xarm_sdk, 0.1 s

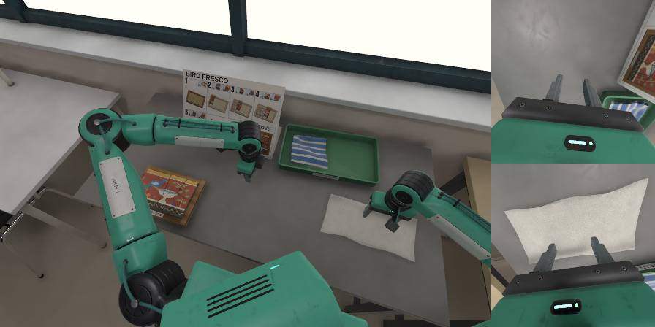R 486 -280 70, -1 -1 -100, 5 100 -1, 69. L 501 165 112, 1 0 -100, 100 -5 1, 40. Base. Camera 95 17 838, 51 21 -84, 31 -95 -4
right.set_servo_cartesian([486.4, -279.8, 70.0, -179.5, -0.3, 177.4])
right.set_gripper_position(536)
left.set_servo_cartesian([500.9, 165.5, 112.5, 179.4, -0.1, 87.0])
left.set_gripper_position(312)
base.move(0.0, 0.0, 0.0)

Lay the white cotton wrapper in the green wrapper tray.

right.set_servo_cartesian([486.9, -276.3, 48.7, -179.6, -0.1, 177.4])
left.set_servo_cartesian([501.0, 165.5, 112.4, 179.4, -0.1, 87.0])
base.move(0.0, 0.1, 0.0)
